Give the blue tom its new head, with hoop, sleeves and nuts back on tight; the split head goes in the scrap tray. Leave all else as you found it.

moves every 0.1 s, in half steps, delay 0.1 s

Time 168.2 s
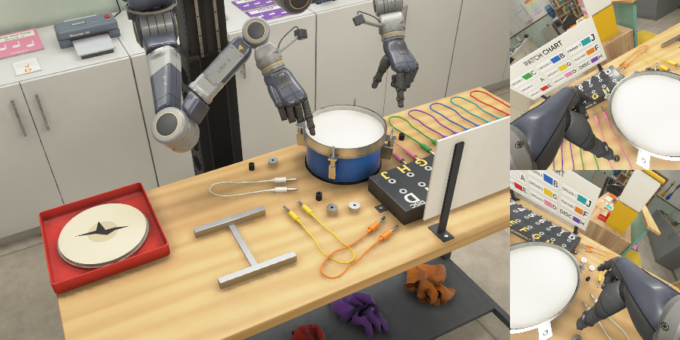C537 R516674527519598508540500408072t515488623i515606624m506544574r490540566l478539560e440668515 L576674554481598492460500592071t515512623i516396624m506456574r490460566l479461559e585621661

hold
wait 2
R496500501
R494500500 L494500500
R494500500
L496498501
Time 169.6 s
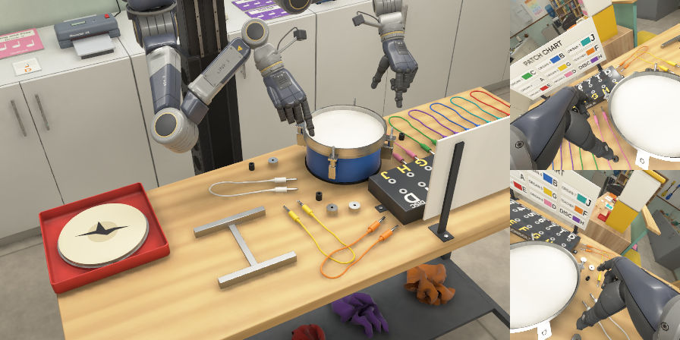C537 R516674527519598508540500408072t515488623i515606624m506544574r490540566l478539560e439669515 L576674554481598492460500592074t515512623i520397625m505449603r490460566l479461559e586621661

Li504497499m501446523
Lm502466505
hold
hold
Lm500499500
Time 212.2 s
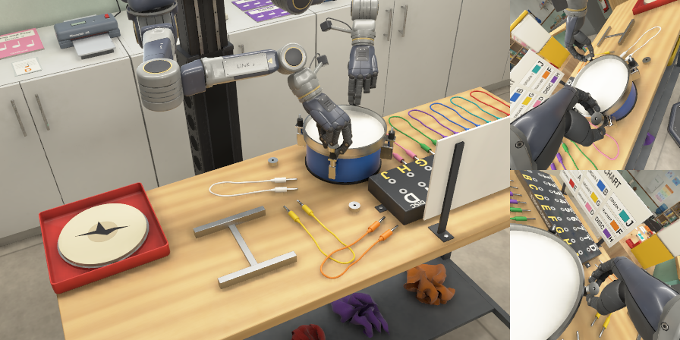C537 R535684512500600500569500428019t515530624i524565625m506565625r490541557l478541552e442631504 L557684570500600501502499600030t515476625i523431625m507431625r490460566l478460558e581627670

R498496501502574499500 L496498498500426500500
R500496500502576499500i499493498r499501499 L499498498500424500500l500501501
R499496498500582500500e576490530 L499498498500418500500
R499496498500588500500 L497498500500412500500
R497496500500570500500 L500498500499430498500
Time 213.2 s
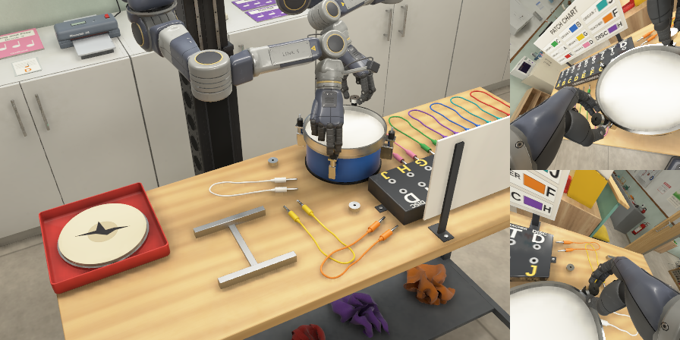C537 R535684512500600500486500401020t515530624i524564625m506564625r490543556l478542551e465632513 L557683569500600500423500564030t515476625i523431625m507431626r490460566l479461560e592632642

hold
R499494498
R499492498
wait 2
R499494498499496498500t502509498i499497500m500496499 L497498503500504500500t500493500i500506500m500507500
R499494498499488498500t500502500i500499500m500499500 L497500503500512500500t500488500i500511500m500512500
R499494498500464500500t500499500i500501500m500501500e473486484 L497500503500536500500t500489500i500511500m500508500e484488561
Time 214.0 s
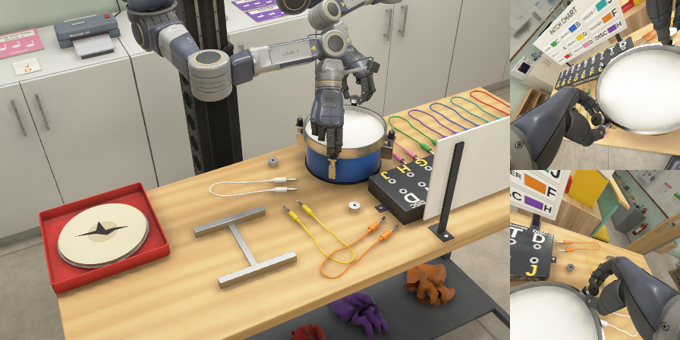C537 R535684512500600500488500401020t515528624i524564625m506564625r490543556l478542551e464632513 L557683569500600500425500566023t515472625i523434625m507434626r490460566l479461560e591631644

R498496501500440500500t500499500i500503500m500503500 L497500503501560502500t500497498i500499499m499502498r500500499
R496498501500424500500t500499499m500503500 L495502504501576502500t500490496i499500498m499504496r500500497l500499498
R494500502500416500500e421496470 L495502504498586501500t500484494i498504497m499508495l501500497e452454597
R493500501500418500500 L497500503497582500500t500486495i499507498r500500497l501499497e460414564
R494500500500426500500 L498498501497572500500t499486496i499508498m500510497r500500497l501499498e474426531
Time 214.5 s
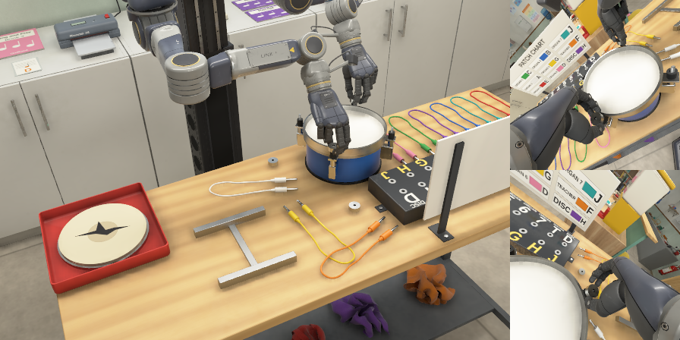C537 R535684512500600499548500412027t515525624i524567625m506568626r490543556l478542551e447630505 L557684570499600501477499597019t516468624i523434625m506434625r490460564l479461557e582620667

R496500501502432499500 L498498501498566501500t499487496r500500497l501500498e486466512
R497500503502434499500 L500498500498566501500r500500497l500500498
R497500503500432500500e455510494 L498496501498568501500r500500497l500500498
R497500503500430500500e465500496 L498496501498572501500
R497500500500428500500m500502500r500499502l500499501 L497498500497576500500r500499498l500499498
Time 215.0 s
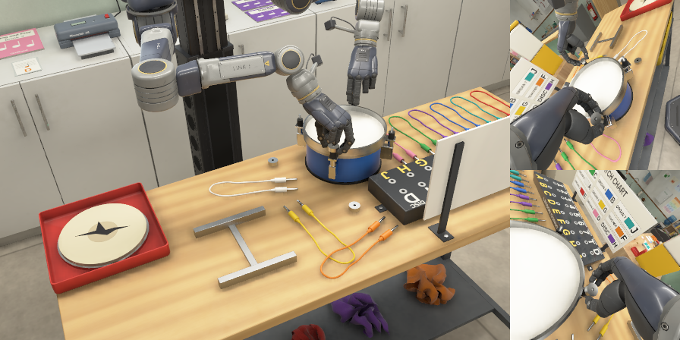C537 R535684512500600500591500460027t515525623i524567625m506568626r490543556l478542551e433631503 L557684569499600501540499592019t516469624i523435625m506435626r490460559l479460554e582624667

R496498498500424500500t500499501i500502500r500498504l501498503 L497498500497578500500e528546452
R494498500500420500500r500499503l501498506 L497498500500578500500
R496498501500420500500r500499506l500500504 L497498500500580500500t499485495r499499498l500499499
R497500500500418500500l500500502 L496498501499582498500e527514421
R497500500500406500500i500501500r500499505l500500502 L496498501499592498500
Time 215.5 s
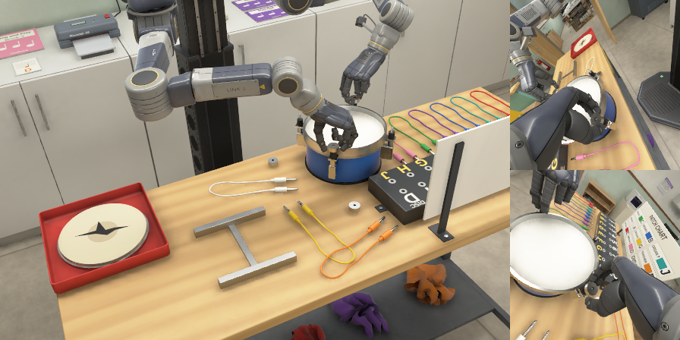C537 R535684512500600500595501530030t515524624i524569625m506570626r490541562l478540556e435639504 L557684569499600500591501541019t516470624i523436625m506435625r490459557l478458552e589633651

R496500501500396500500r500500502 L497498500500604500500r500498499l500500499e524496393
R497500503500392500500r500500502l500500502 L497498500500608500500
R497498500500396500500 L496498501500602497500e508478396
R497496503500430500500 L496498501500568497500e501472425
R495496504499472498500l501499501 L496496501502528499500
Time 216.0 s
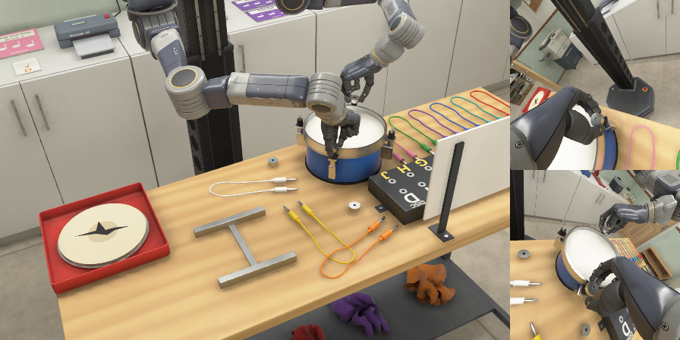C537 R535684512500600501533499594030t515524624i524570625m506570626r490540566l478540559e459638511 L558684569499600500588501453019t516470624i523437625m506436625r490457556l478458551e593630626

R493498501497494500500
hold
hold
hold
R496498501
L496498501499500498500t498484495i499505499
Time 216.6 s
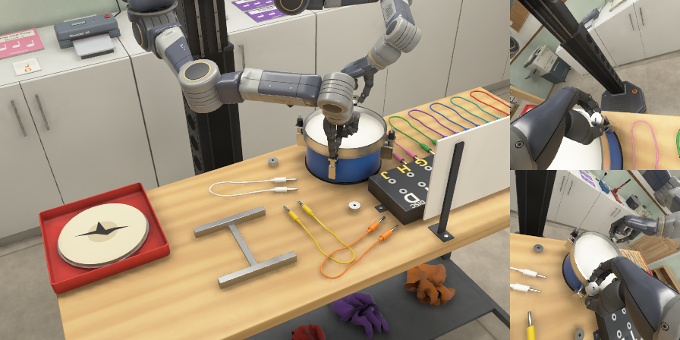C537 R535684512500600500528500596030t515524624i524570625m506570626r490540566l479539560e460637511 L558684569499600501585501448019t516470624i523437625m506436625r490457556l478458551e593629625

R494500502
hold
R494500502
hold
hold
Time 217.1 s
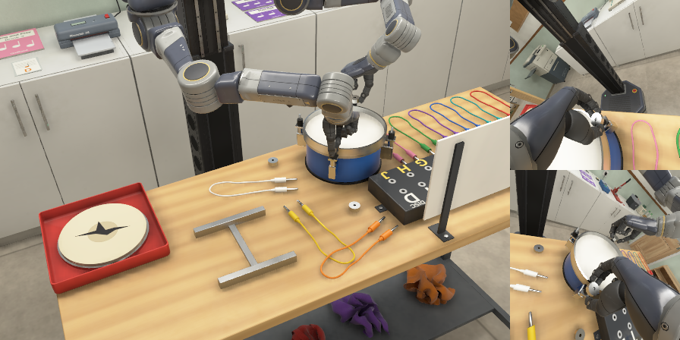C537 R535684512500600500528500596030t515524624i524570625m506570626r490540566l479539560e459638511 L558684569499600500585501448019t515470624i523437625m506436625r490457556l478458551e593629625

R496498501500504500500t500507500i500495501m500493500 L496498501500496500500t499490497i500503499m500505498
R497498503500512500500t500512500i500489501m500487500 L496498501500488500500t500498500i500501500m500501500
R497498503500536500500i500488500 L496498501500464500500t500501500i500499500m500499500
R496500501500562500500t501503499i499500499m500499498 L496498501500438497500t500502500i500497500m500498500e500498558
R494502500499586498500t503510496i498500497m500498496r500500498l500500498e408520473 L497498503500414497500t500503500i500496500m500497500
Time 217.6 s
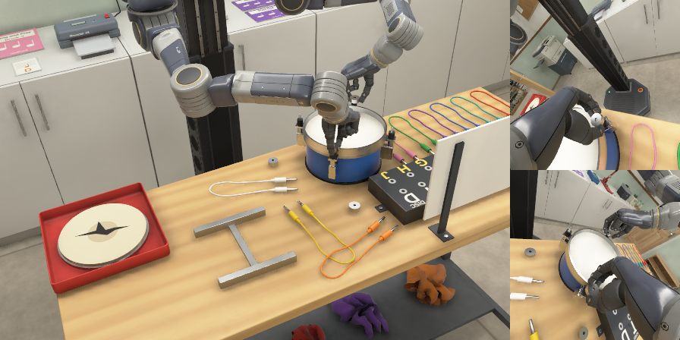C537 R535684512499600500551501586020t513528626i525564627m507564627r490540566l479539560e451640508 L557684569500600500596501471023t515473624i524435625m506434626r490457556l478458551e593630632

R494500500499602498500t504516494i498496497m499494495r500500497 L497498503500400500500m500497500
R496498501500600497500i499493498r500500497l501500497e418498484 L497498503500402500500e484502598
R497498503500592497500t503514496i499490498m499490497r500500497 L498498501500410500500
R498496504500586497500t502514496m500491497r500500497l501501497 L498500501500414500500r500501502l500501501e474484577
R498496504502582499500r500500497 L498500501500418500500t500501500i500499500r500502506l501502505
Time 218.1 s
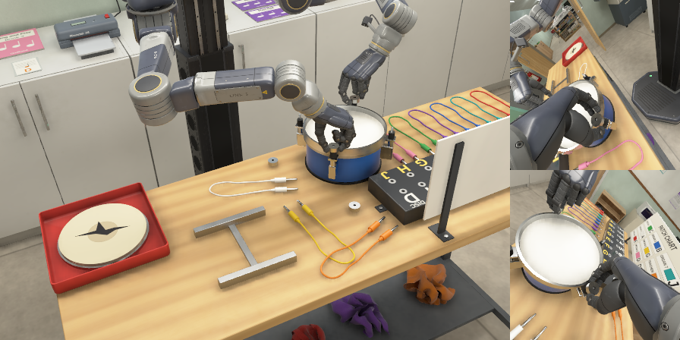C537 R534684512500600499599500515019t514531624i524565625m506564625r490540562l479539556e432638503 L557684569500600501583500556028t515475624i524432625m506431626r490457556l478459551e587628657

R497498503502580499500r500500497l500500498e499474496 L497498503500420500500r500501504l501501504e471456559
R498496501499576498500r500501497l500500498 L496498501500424500500i500499500r500503504l500500504
R498496501499570498500 L496498501499432498500m501500499r500502504l500501504
R498498501499566498500 L497498500499436498500
R498496501500564500500t503515495r500501498l500501499e544486505 L497498500500436500500r500500502l501501503e487444500
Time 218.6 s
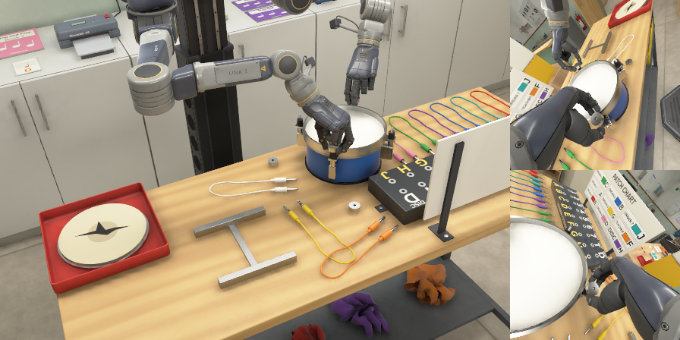C537 R534684512500600500586500449019t514531624i524565625m506564625r490541558l479540553e435633503 L557684570500600501529499596029t515475624i524431625m506431625r490461564l478461558e580613668

R498496501500562500500 L494498500500438500500r500500502e499484498
R500496500500562500500 L494500500498438501500e510536499
R500496500500568500500m500493497r499501499l500501499 L497500500500432500500r500499501e525588489
R500498500500576500500 L500498500500426500500e532600464
R500498500499582498500 L502496499500418500500
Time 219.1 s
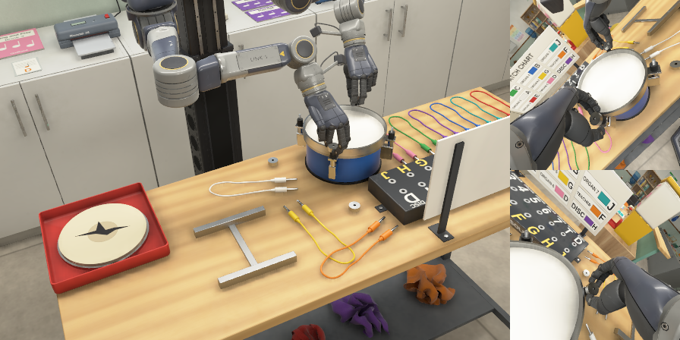C537 R535684512500600500539500408019t514530624i524565625m506564625r490542556l478542551e451631507 L556684569499600500468499595029t515475624i524431625m507431625r490460566l479461560e584625665

R500496500499586498500 L499498498502412499500
R499496498500580500500e570504535 L499498498500418497500
R497496500500550500500 L499498498500450497500
hold
hold
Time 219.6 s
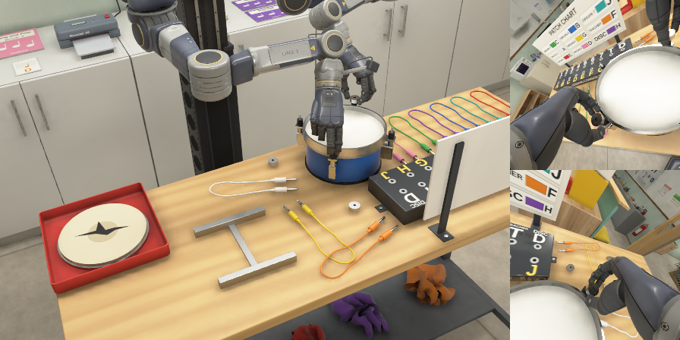C537 R535684512500600499486499401019t514530624i524564625m506564625r490542556l478542551e465632513 L557684569499600499423500564029t515475624i524431625m507431625r490460566l479461560e592630643

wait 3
R499496498
hold
R499494498t504517495i499493498m500494498r500501500
hold
L497498500500498500500
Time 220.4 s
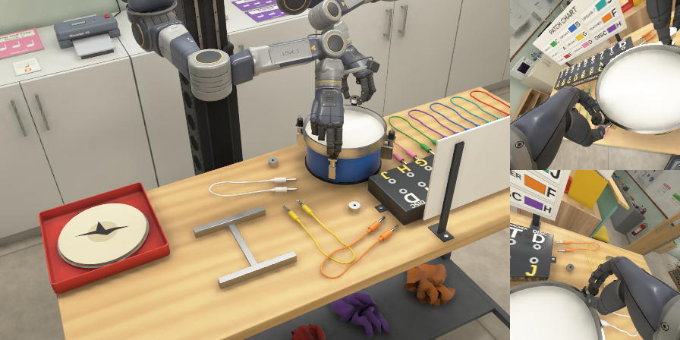C537 R535684512500600500486500401019t514530624i524564625m506564625r490543556l478542551e465632513 L557684569500600500424500564029t515475624i524431625m507431625r490460566l479461560e592630642

Rt504516495 Lt500499500
R499496498500498500500t502508498i499497499m500497499 L496498501500502500500t500491500i500508500m500509500
R499496498500494500500t500499500i500501500m500501500 L497500503500508500500t500488500i500511500m500511500
R499496498499476498500t500499500i500502500m500502500 L498500501500526500500t500492500i500508500m500508500
R500496500502448499500t500498500i500503500m500503500 L497500503500552500500t501494498i499500499m499501498l500500499e477488583
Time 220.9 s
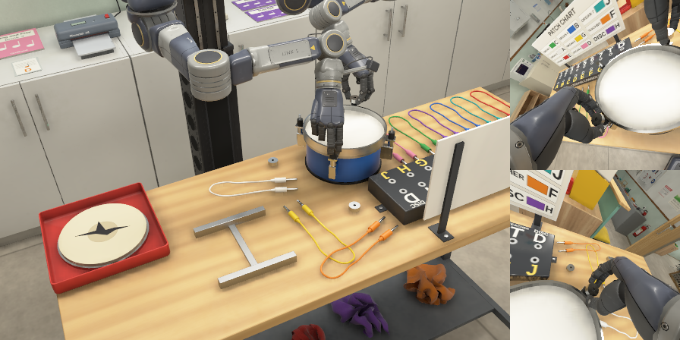C537 R535684512500600499495499400023t514527624i524565625m506565625r490543556l478542551e463632512 L557684569499600500429500570020t515472626i524436626m507436626r490460566l479461560e591630647

R496498501500430500500t500498500i500504500m500504500 L494500502500568500500t502487495i499502498m499502497r500500497l500500497
R494498502500426500500e431494469 L494500502500576500500t502483493i499505497m499504496l501500497e459476593
R494500502500426500500t500498500i500502500 L496500501498578501500t501485495i499508498m500506498r500500497l501499497e459454575
R496500501500428500500t501499500m500501500r500499502l500499501 L496498501498572501500t501485496i499510498m500508498r500500497l501499497
R496500498502432499500r500500504l500499503e439506484 L497496500498568501500t501485496
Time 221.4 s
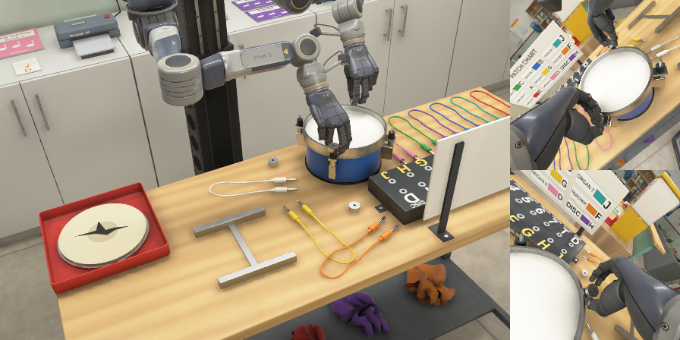C537 R535684512500600499558499419030t514524624i524569625m506569625r490543557l478541551e446631505 L557684569500600501488499599019t515469624i524434625m506435625r490460562l479460555e582621668

R497500500502432499500r500499504l500499503 L497498500498568501500r500500497l500500498
R496498501500430500500r500497504l501498505 L496498501497570500500e506566500
R496498501500430500500r500497504l501499503e455498494 L496498501497572500500t501483495r500499497l500500498e511596485
R497500500500428500500r500498503l500501503 L496498501500574500500
R496500498500424500500r500500502l500500502 L496498501500578500500
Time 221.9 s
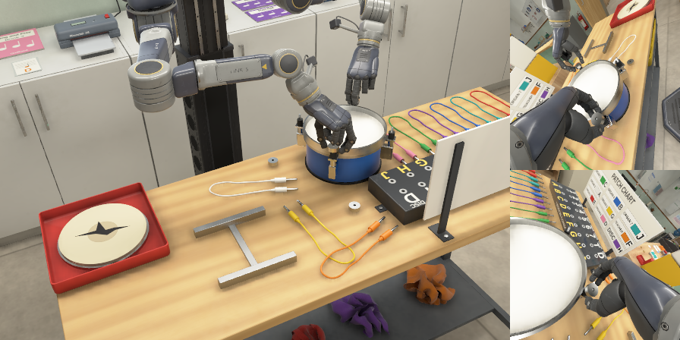C537 R535684512500600500596500472030t515524624i524569625m506569625r490539563l478540557e432632503 L557684569499600500551500586019t515470624i524435626m506436625r490459558l479460552e583634667

R496498498500422500500r500500502l501499503 L496498501500580500500i498509497r499499499l500499499
R494498500500420500500l501499502e508532503 L496498501500580500500e529514433
R497498503500418500500r500501501 L496498501500582500500
R497500503500414500500r500501501 L496498501499586498500r500499499l500499499e528498413
R497500503500404500500 L496498501499596498500e527478403
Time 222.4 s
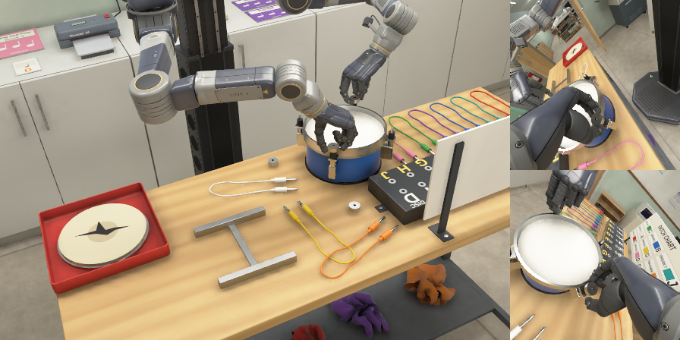C537 R535684512499600500589501545030t515524624i524569625m506569625r490540566l479539560e437640504 L557684569499600500597501526019t514470624i523436625m506436625r490458557l478459551e590639648

R496498501500396500500 L497498503500602500500e522472397
R496498501500394500500 L497498503502604499500e513476389
R497498500499408498500 L496498501500592497500e506460403
R497496503499448498500e565476523 L497498503499554498500
hold
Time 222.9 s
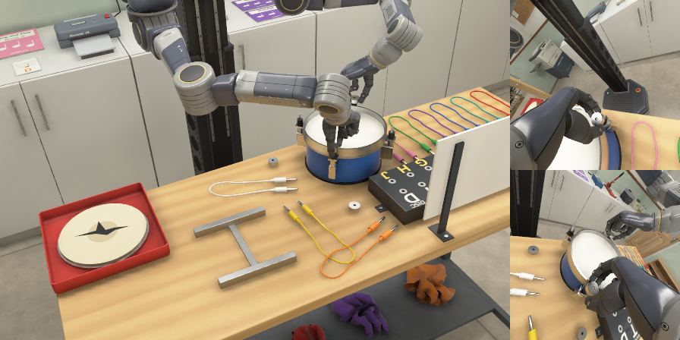C537 R535684512500600500529499596030t515524624i524570625m506569625r490540566l479539560e459637510 L557684569499600500586501448019t515470624i523435625m506436625r490458556l478458551e593630626

R494498500498498501500
L497498503502500499500
hold
R497498503t500506500i500494500m500494500 L497498503502498499500t501489497i499505499m500504499
R495498504499504498500t500512500i500488500m500488500 L497498503500494500500t500497500i500501500m500501500
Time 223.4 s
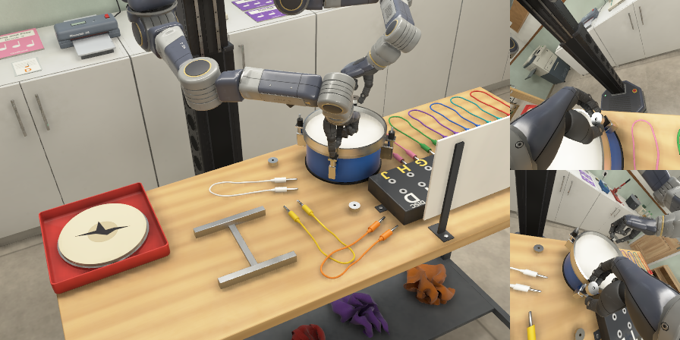C537 R535684512500600500528500596027t515526624i524568625m506568625r490540566l479539560e460636511 L557684569499600500585501448019t515470624i523435625m506436625r490458556l478458551e593630625

R497500503499516498500t500509500i500491500m500491500 L497498503500484500500t500501500i500499500m500499500
R496500501500542500500t501504499i499500499m500500499r500500499l500500499 L497498503500460500500t500502500i500498500m500498500e500502534
R494502500500568500500t502511496i498498498m499498497r500500497l500500497 L497500503500432497500t501503500i500496500m500496500
R494502500499590498500t503517494i498495497m499494496l501500497 L497500503500410497500t501503500m500496500e493502587
R497500503500600497500t503514495r500500497e405496476 L497498503500400500500e488500597
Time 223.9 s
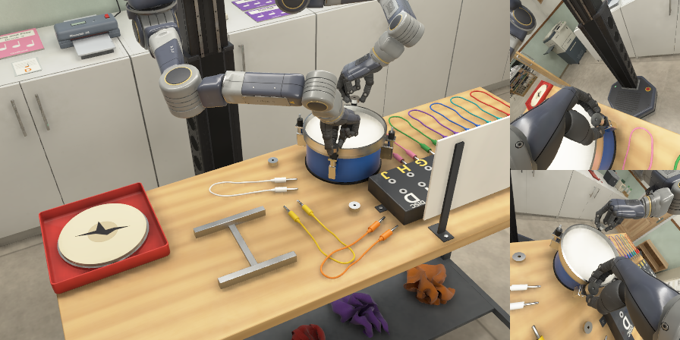C537 R535684512499600499569501572020t515530624i524566625m506565625r490540563l479539557e444639505 L557684569500600500600500493028t514475625i523431625m506432625r490458556l478458551e592631639

R497498503502596499500t502516495i499490497m500490496r500500497l501501497 L498496501500404500500r500502503l500501501
R498498504502588499500m500491497e448460489 L498498501500414500500r500502506l501502505e475492585
R500498503500580497500r500500497l500500498 L498500501498420501500r500501505
R500498503500574497500i498491498r500501497l500500498e487444498 L497500500500426500500l501502504e475474563
R500498503502572499500e504434502 L497498500500430500500m501500500r500500502l500501504
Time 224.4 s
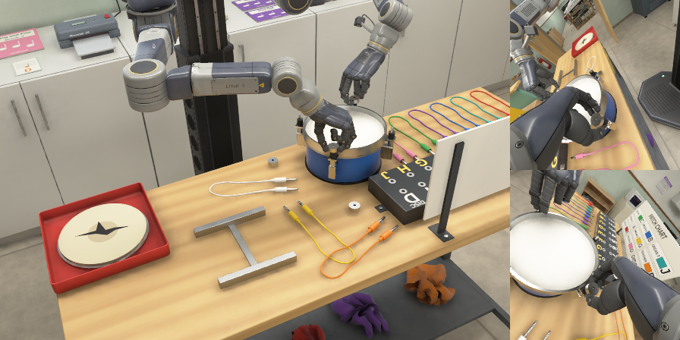C537 R534684512500600499600500501019t514530624i524564625m506564625r490540559l479540554e431628503 L557684569500600500574500567030t514476625i523431626m506431625r490459562l479461556e586628661

R500498503502570499500r500501498l500501498e522430507 L498498501500430500500r500500502l500500504
R498498501502572499500 L497498503500430500500r500500502
R498498501502574499500 L497500503500428500500r500500502
R500498500500570500500r499501499l500501499 L497498500500432500500r500500502e484428500
R500498500500564500500 L494498500500438500500e496466495
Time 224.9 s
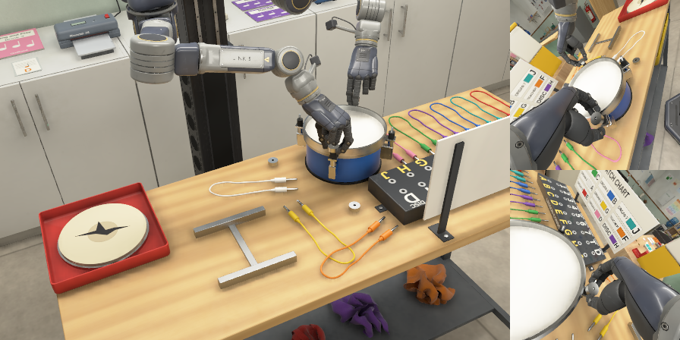C537 R535684512500600500580500439019t514530624i524564625m506564625r490541557l478541552e439615505 L557684570500600501518499598030t514476625i523431626m507431625r490460565l478461560e580611668

R500498500500564500500 L494500500500440500500r500500501e509524495
R500498500500568500500r500502499 L497500500500434500500e522582489
R500498500500574500500 L500498500500426500500e532598470
R502498499500580500500 L502498499499418498500
R499498498500586500500e580512534 L500498497500412497500
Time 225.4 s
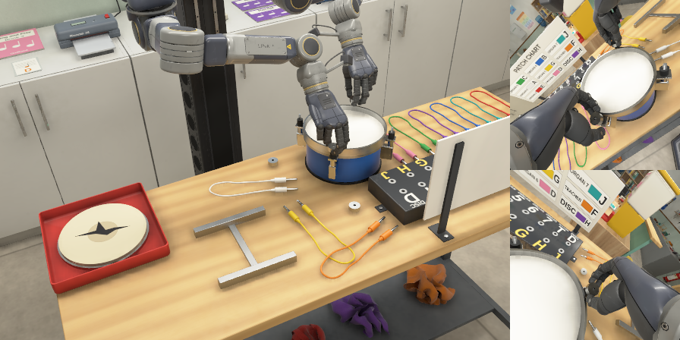C537 R535684512500600500526500404020t513529624i524564625m506564625r490543556l478542551e456615510 L557684570499600500455499589030t514476625i523431626m507430625r490460566l478461560e586627661

R499498498500584500500 L500496497502416499500
R499498498500554500500 L499496498502448499500
R497498500 L497498500500480497500
Rt505518495i499494498 L497500503
R496498501501502502500
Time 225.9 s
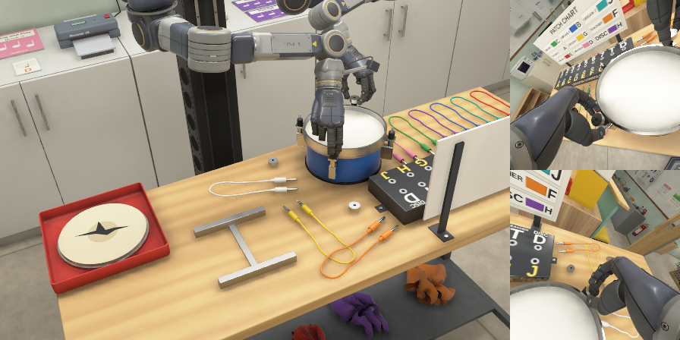C537 R535684512501600499487499401019t513529624i523563625m506564625r490543556l478542551e466617515 L557684569500600499423500564030t514476625i523431626m507431625r490460566l478461560e592629642

Rt505515496i499495499m500493498
Rt503513497i499496499m500494498
hold
hold
R497498500500496500500t501506499i500498500m500497499 L497498500500504500500t501490500i500509500m500509500
R497498500500488500500t500500499i501500500m500499500 L497498500500512500500t501495499i500504500m500502500
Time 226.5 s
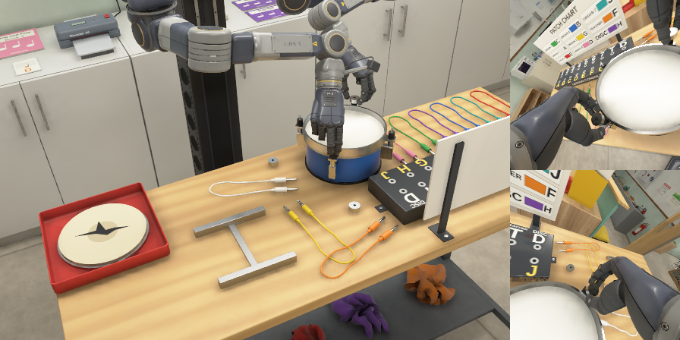C537 R535684512500600500487500401020t515529624i523564625m506565626r490543556l478542551e466618515 L557684569500600500423500564029t514476625i523431626m507431625r490460566l478461560e592629642

R497498500500464500500t500499500i500501500m500502500e471488485 L497500503500536500500t501491498i500503499m499503499r500500499l500500499
R497500500500440500500t500498500i500503500m500503500 L494500502501560502500t501487496i499504498m499505497r500500497l501500497
R494498502500430500500t500498500i499505500m500504500e440484473 L497498503500572500500t501484495i499507498m500508497
R494500502500426500500t500498500m500504500 L497498503500576500500t499486496i499507498m500508497r500500497l501499497e459466591
R496500501500424500500i500503500r500499502l500499501 L497498503498576501500t499486496i499508498m500509497r500500497e461448562
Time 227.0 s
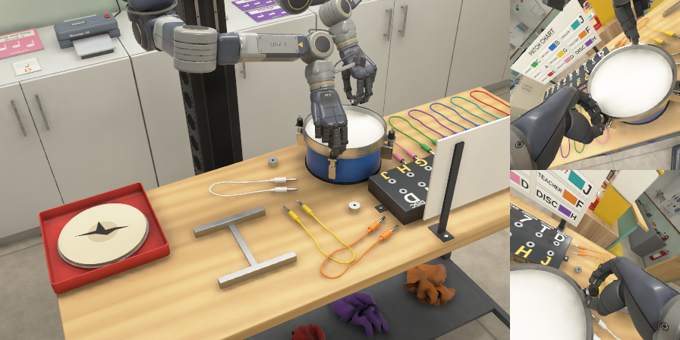C537 R535684512499600500532500405028t515525624i523568626m506568626r490543556l478542551e453614509 L557684569500600501460499592019t517469624i523435625m506434625r490460563l479461557e584624664

R497500500502428499500r500498505l500500503 L498498501498572501500l500500498
R496498501502432499500r500499504l500499503 L498498501497568500500r500500497l500500498
R496498501500432500500r500497504l501498506e443510486 L500498500497568500500t499486496l500500498e499528508
R497498503500432500500r500498504e452502491 L500496500498570501500t498488496i499505498m500507497r500499497l500499498e507580496
R498500501500432500500m500499500l500500503e459504493 L497498500498572501500t498490497m500506498l500499498e516590481
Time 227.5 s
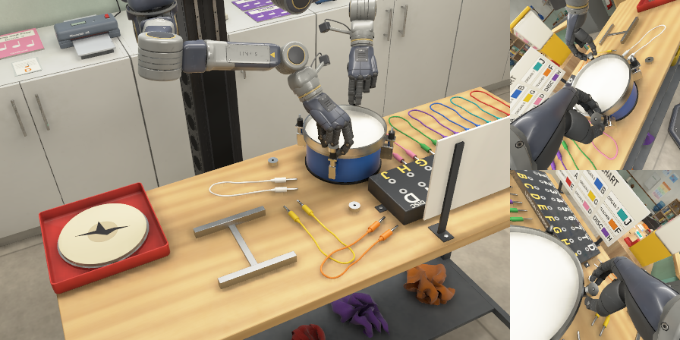C537 R535684512499600500584500446031t515524625i523570626m506570626r490540562l478539557e437615504 L557684569500600501525499597019t516469624i523436625m506434625r490460559l479460554e581627669

R497500500500430500500r500500502l500500502 L497498500498570501500t498488496m500507497l500499498
R496500498502430499500r500500502 L497498500499570498500t498486495i500506498m500508497r500499499
R496498498502430499500 L497498500499572498500t498485495l500499499
R497498500499428498500e502580496 L497498500500574500500i499506499r499499499e528514434
R497500500497424500500r500501501e524596503 L497498500502574499500r499499499
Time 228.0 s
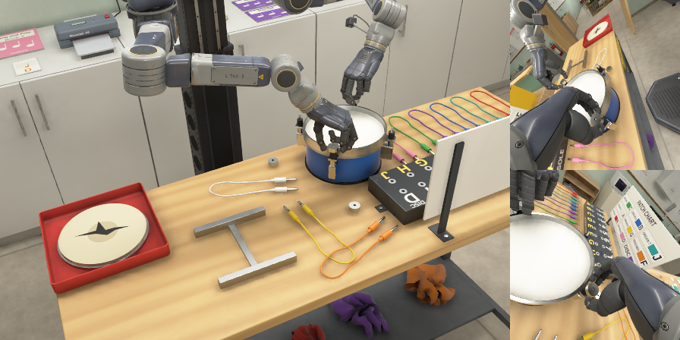C537 R535684512500600500600500508030t515524625i523570626m506569626r490540565l478539559e432629503 L557684569499600500579501561019t515470624i524437624m506435625r490458557l478458551e587638657

R496502501498418501500 L497498500500580497500
R494502500500410500500 L497498500499590498500e526486407
R497498500500402500500 L497498500500598500500e522472394
R497498500498396501500 L496498498502604499500
R497498500500400500500 L496498498500600497500e508458396
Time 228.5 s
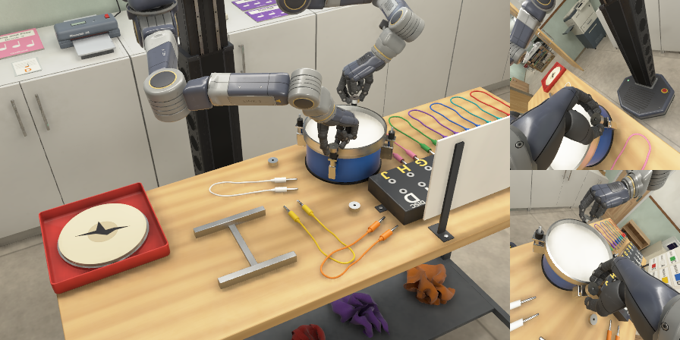C537 R535684512500600500561500579030t515524625i524570626m506569626r490540566l478539559e450638507 L558684569499600500599501483019t515470624i523437625m506435625r490457556l478458551e593635633

R497498503500438500500 L496498498500564500500
R494496502499478498500 Le501478473
R492498499497496500500 L496498501500504497500
R494498500
Rt500505500i500495500m500495500 L494498500t498489497i499504499m500506498
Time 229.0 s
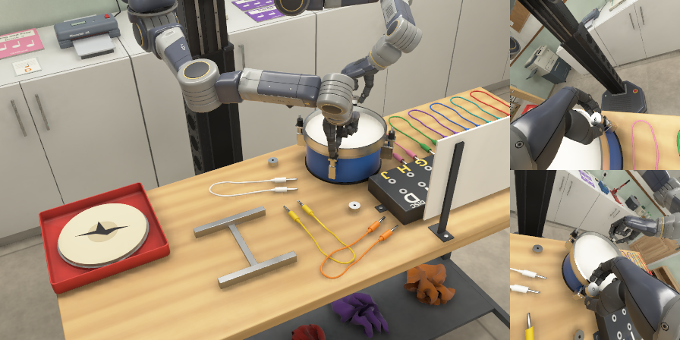C537 R535684512500600500527500596030t515524625i524570626m506569626r490540566l478539559e459637511 L558684569499600500585501447019t515470624i523437625m506435625r490457556l478458551e593629625

R497500500500504500500t500513500i500487500m500488500 L494498500499496498500t499496499i500501499m500502499
R496500501500512500500t501506499i500496499m500497499 L496498501499488498500t500501500i500499500m500499500
R494500500500536500500t501512496i499495498m500495497r500500497l501500498 L496498501502464499500t500502500i500498500m500498500
R493500498500562500500t502521492i498492496m499491495e430508473 L496498501502438499500t500503500i500497500m500497500e496506554
R494498500499586498500t503521492i498490496m499489495r500500497l501500497 L496498501500414497500i500497500m500497500
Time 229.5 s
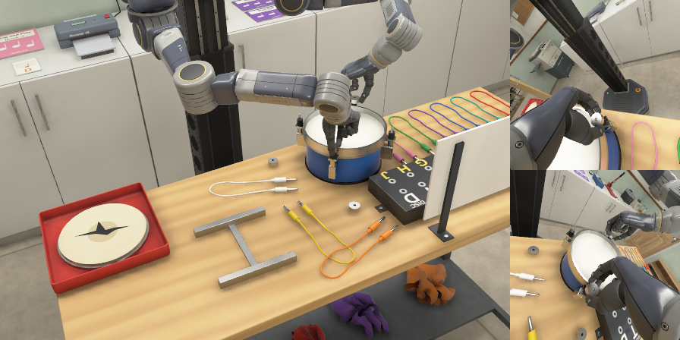C537 R535684512500600500545500589020t514530624i524565625m506566625r490540564l479539558e451638507 L557684569499600500594501465024t515472624i524434625m506433625r490457556l478458551e593630632

R496498501499602498500t503519493r500500497e400496475 L497500503500400497500m500499500e490500598
R497498503499598498500t503517494i498489497r500500497l501500498 L498500504500404500500
R497496503500588497500r500500497l500500498e443464489 L498498504500414500500e479490584
R498496501502582499500t503518494i498489497r500500497l500500498 L498498501500420500500t500501500i500499500r500502503l500500502
R498498501502576499500 L497498500500424500500t500502500m500499500r500502506l501502505e475480566
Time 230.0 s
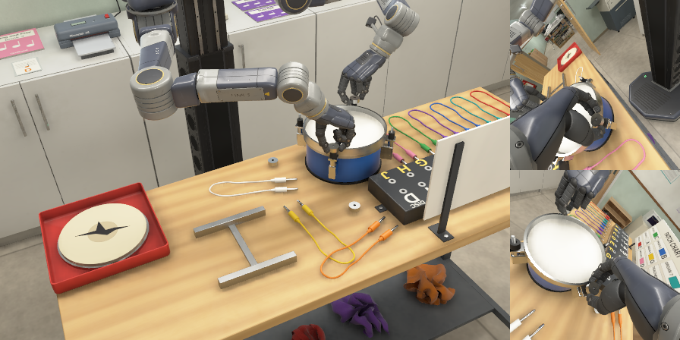C537 R534684512500600500597500524018t515531624i524565625m505565625r490540560l479539555e432632503 L557684569500600501588500547027t515474624i524432625m506431625r490458556l478458551e588629656

R498496501499572498500r500501497l500501498e498428501 L496498501500428500500i500499500r500502506l501503504e476468555
R498496501499572498500 L497500503500430500500r500500502l501502504
R498496501502570499500e528448508 L498500501500432500500r500500502l500500503e476446531
R500496500502566499500m501491497r499501499l500501499 L497498500500436500500r500500502l500500503
R500496500500564500500 L496498501500438500500e484436506
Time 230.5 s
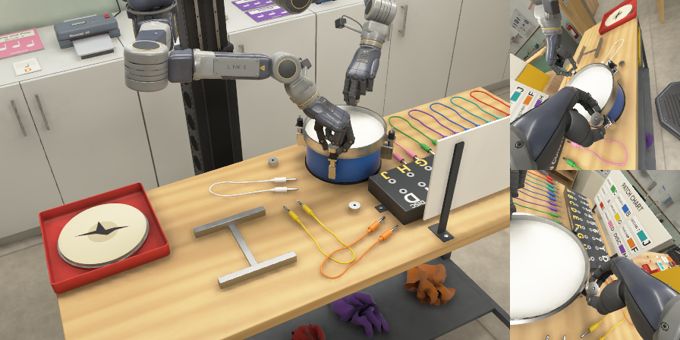C537 R534684512500600500591500459018t515531624i524565625m505564625r490541557l479540552e436617504 L557684569499600501540499592030t515476624i524431625m506430625r490460563l478460557e581616667

R500496500500564500500 L496498501500438500500r500500502e491468502
R500498500499564498500t502519493r500502499l500501499 L494500500500438500500r500500502l501500501e506516500
R500496500499566498500 L496500501500434500500e516564494
R500496500500572500500 L499498498500428500500e527594477
R500498500500580500500e543502513 L500498497500420497500e539586441
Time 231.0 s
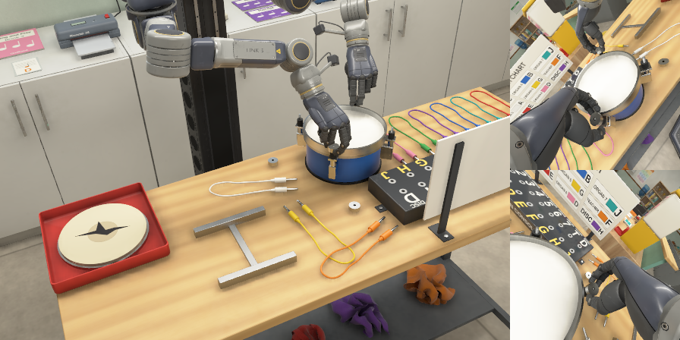C537 R535684512500600499552499415019t514530624i524564625m506564625r490543556l478542551e451615508 L556684570499600501481499598030t515476624i524431625m506430625r490460566l479461560e583623666

R499496498502586499500e577508531 L502498499500412497500
R499496498501590502500 L499496498500410497500
R499498498498566501500 L499496498500434497500
R497496500500530500500 L499498498
Rt506521493i498492497 L497500500502494499500
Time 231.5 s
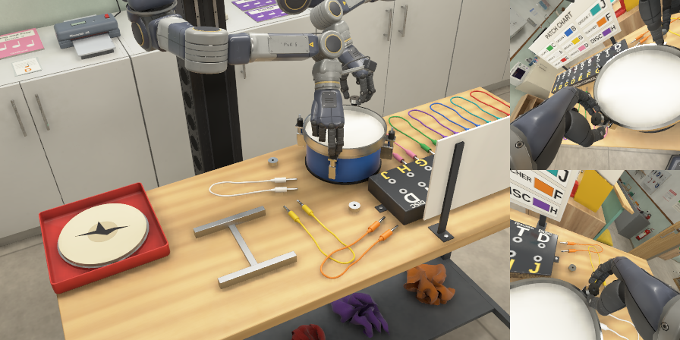C537 R535685512500600499488499401019t512529624i524563625m506564625r490543556l478542551e466618514 L557684569500600499424500565030t515476624i524431625m506430625r490460566l479461560e592631642

hold
Rt506519494i499493497m499493496 L497498503t500499500m500502500
R497496500500498500500t502509498i499496499m500497499 L497498503500502500500t500491500i500509500m500510500
R499496498500492500500t499500500i500499500m501500500 L497500503500508500500t500489500i500511500m500512500
R499496498501472502500t499498500i500501500m501502500e482486492 L497500503501528502500t500492500i500508500m500505500
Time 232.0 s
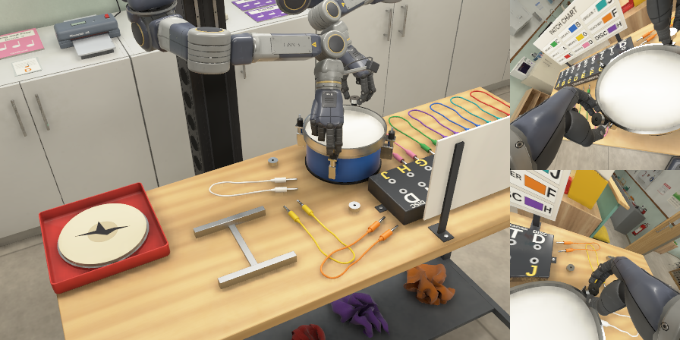C537 R535684512501600499488499401020t514529624i524564625m506564625r490543556l478542551e465618514 L557684569500600500424500565021t515472624i524435625m506435626r490460566l479461560e592631643

R497498500501446502500t499498500i500503500m500503500 L495502504501554502500t500494498i499500499m500502498l500500499
R494500502501430502500t500498499i500504500m500503500 L495502504500570500500t501485495i498503498m500506496r500500497l500500497e463486608
R494500502500424500500m500503500 L495502504500578500500t501479492i498508497m500510495
R494500500500422500500e427496473 L497502503500580500500t501481493i499510496r500500497l501500497e462450572
R496500501503426500500r500499501l500499501 L498500501498576501500r500500497l501499498
